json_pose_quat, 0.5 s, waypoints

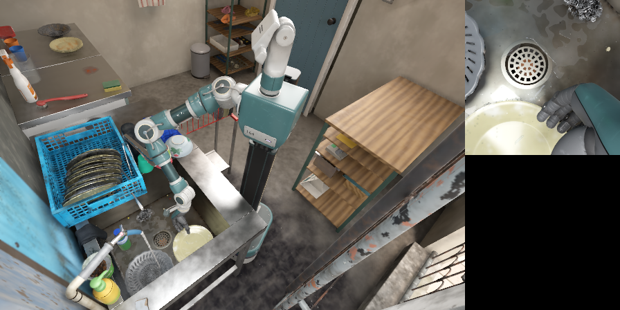R 395 -163 100, 27 57 -77, -4 -80 -60, 52, tips 15 13 124, 21 80 126, 4 80 125, -13 81 122, -28 83 109. Base. Camera 771 194 1251, -61 -26 -75, -48 87 9
{"arm": {"position": [0.395, -0.163, 0.100], "rotation": [0.313, -0.940, 0.060, -0.122], "gripper": 0.052, "thumb": [0.015, 0.013, 0.124], "index": [0.021, 0.080, 0.126], "middle": [0.004, 0.080, 0.125], "ring": [-0.013, 0.081, 0.122], "little": [-0.028, 0.083, 0.109]}, "base": [0.000, 0.000, 0.000]}

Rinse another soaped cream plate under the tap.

{"arm": {"position": [0.388, -0.187, 0.071], "rotation": [0.214, -0.942, 0.193, -0.175], "thumb": [0.015, 0.014, 0.124]}, "base": [0.000, 0.000, 0.001]}
